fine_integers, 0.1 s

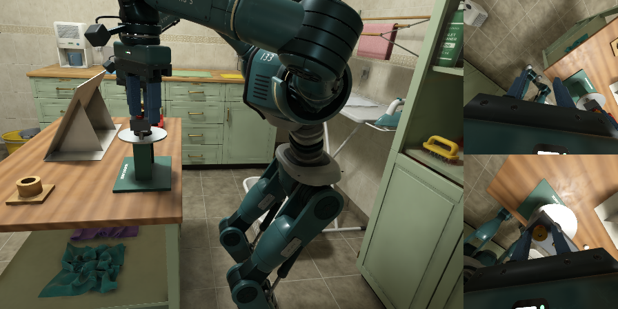R 474 7 231, -1 0 -100, 87 -49 0, 41. L 422 318 315, 1 0 -100, 62 -79 1, 52. Base. Camera 353 859 469, -17 -90 -40, -99 16 6
47366,718,23130,-27091,-15853,72,4104,42153,31796,31537,29669,10249,196,5158,0,0,0

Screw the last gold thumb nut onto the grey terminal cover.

47277,765,23130,-27107,-15834,83,3504,42156,31810,31533,29669,10248,197,5158,-3,11,3
